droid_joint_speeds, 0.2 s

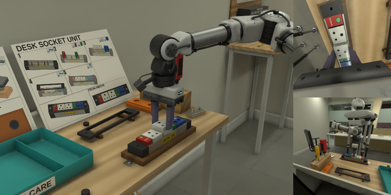R joints 24 107 -91 112 -75 83 -23, 623 250 868, 1 0 -100, 94 35 1, 40. Torso joints 543. Base. Camera -115 748 1281, 80 -48 -35, -51 -86 1

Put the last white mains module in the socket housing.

[0.00, -0.01, -0.02, 0.01, -0.02, -0.02, 0.01, 0.72, 0.000, 0.000, 0.000, 0.00]
